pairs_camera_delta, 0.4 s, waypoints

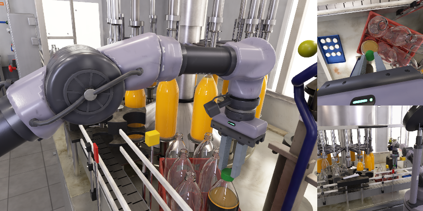R 174 153 540, -3 92 39, -61 -32 72, 25. Camera 636, 4 -93 -38

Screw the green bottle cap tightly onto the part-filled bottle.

position x=+3 y=+2 z=+3 rotation rx=-0.2 ry=-2.3 rz=-0.7 grip=-1
